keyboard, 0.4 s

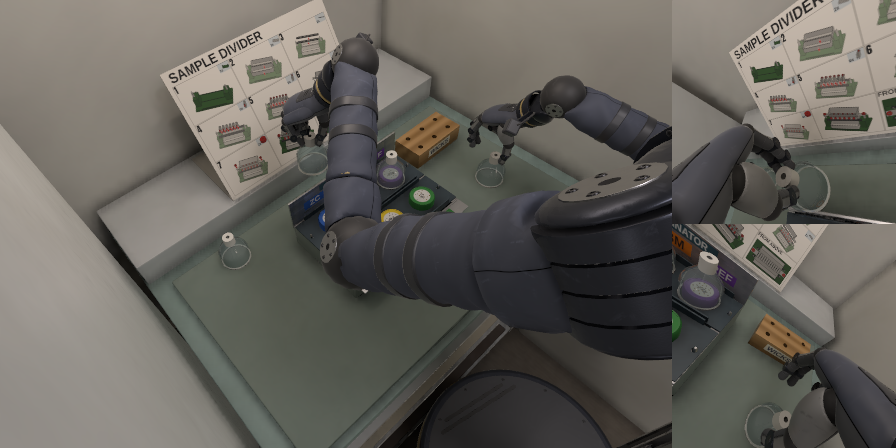R 296 709 729, 0 100 0, -59 0 81, 62, tips 15 8 125, 24 85 125, 6 85 126, -10 40 66, -22 39 59. L -90 594 665, 0 100 0, 94 0 -33, 16, tips 15 -30 124, 24 -62 126, 6 -62 125, -10 -42 56, -22 -42 51. Base. Camera 836, -5 80 60, 100 6 0

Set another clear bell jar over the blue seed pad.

R> d24 f8 w16 e4 L> d21 f8 s60 x15
